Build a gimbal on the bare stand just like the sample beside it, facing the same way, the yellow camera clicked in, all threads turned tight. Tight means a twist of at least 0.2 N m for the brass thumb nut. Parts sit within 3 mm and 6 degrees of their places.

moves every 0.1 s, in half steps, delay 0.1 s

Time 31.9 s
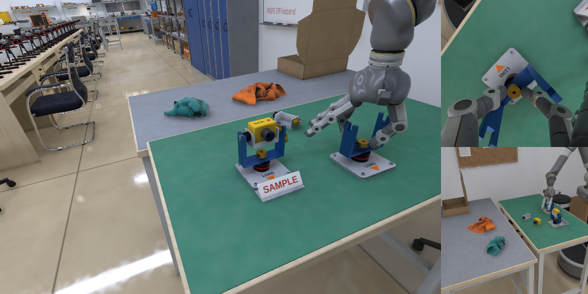C532 R584584381500600500415500552022t500475675i530623658m500521677r470624658e600439321

R502498500500610500500t500521492i500492506m500472487r500491507
R502498500500610500500t500521492i500492506m500470487r500492506
R500498500500612500500t500521492i500492506m500470486r500494504
R500498500500610500500t500520492i500492505r500498502e469502490
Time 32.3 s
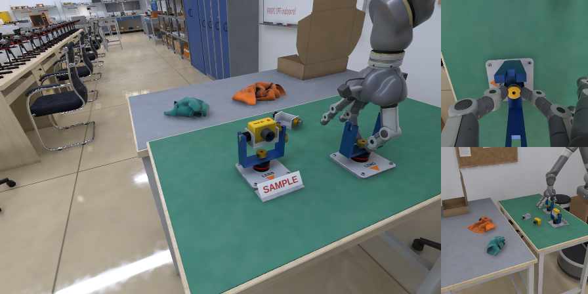C532 R585585381500600500483500599019t500477675i530613666m500520677r470611668e595439320

R500498500500598500500t500513495i500496502m500480492
R500498500500558500500t500503499i500502498m500495499r500503498
R500498502500508500500t500499500i500506496m500501500
R500498502500448500500t500498500m500502500
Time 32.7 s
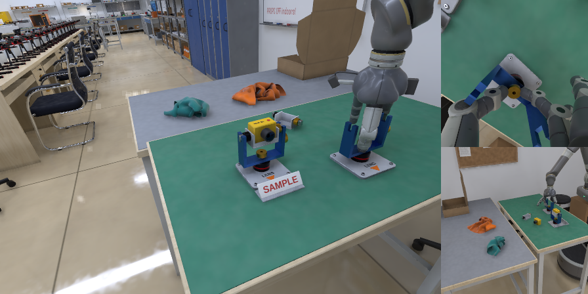C532 R585584381500600500549500587020t500476675i530607670m500520677r470608670e589440318

R498500500500404500500t500498500
R500500500500390500500
R500500500500388500500
R500500500500388500500
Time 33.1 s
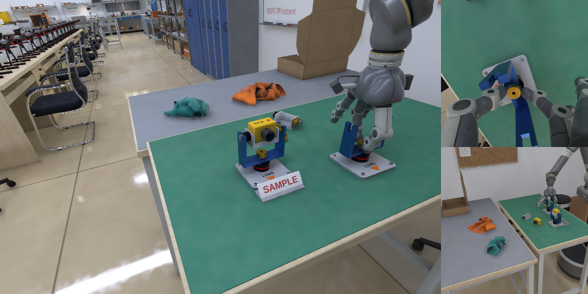C532 R585584382500600500492500600025t500473675i530612667m500522677r470610669e593439319

R500500498500390500500
R500500498500390500500
R500500498500392500500t500501501i500513490m500500501r500509493
R500500500500426500500t500504501m500499501r500515488
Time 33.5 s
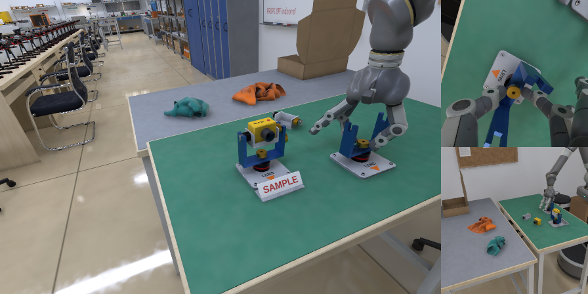C532 R584584381500600500419500559026t500473675i530612667m500522677r470610669e599439320

R500500500500470500500
R500500500500528500500t500507498i500501499m500489497r500506494
R500500502500582500500t500515494i500496503m500476490r500498502
R500500502498608500500t500517492i500493506m500473487r500493506
